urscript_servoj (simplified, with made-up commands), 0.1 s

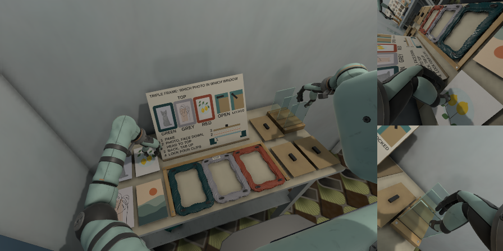R joints 27 60 1 104 80 -95 49, 528 -405 164, 5 0 -100, 100 -1 5, 24, tips 13 21 104, 18 57 105, 4 58 105. L joints 49 44 -25 76 108 -107 -34, 552 273 58, 10 24 -96, -3 97 24, 21, tips 12 -23 104, 18 -56 106, 4 -57 105. Torso joints 251. Base. Camera 82 198 659, 69 -14 -71, -27 -96 -7
right: servoj([0.4799, 1.0512, 0.0094, 1.8220, 1.4029, -1.6495, 0.8535])
right: rq_move(180)
right: set_thumb([0.013, 0.021, 0.104])
right: set_index([0.018, 0.057, 0.105])
right: set_middle([0.004, 0.058, 0.105])
left: servoj([0.8572, 0.7758, -0.4304, 1.3304, 1.8814, -1.8606, -0.5925])
left: rq_move(188)
left: set_thumb([0.012, -0.023, 0.104])
left: set_index([0.018, -0.056, 0.106])
left: set_middle([0.004, -0.057, 0.105])
set_torso([0.251])
set_base([0.000, 0.000, 0.0000])

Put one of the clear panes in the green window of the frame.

right: servoj([0.4647, 1.0350, 0.0089, 1.8208, 1.3784, -1.6333, 0.8399])
left: servoj([0.8564, 0.7751, -0.4305, 1.3295, 1.8803, -1.8598, -0.5936])
left: rq_move(187)
left: set_thumb([0.012, -0.022, 0.105])
set_base([0.000, 0.000, -0.0003])
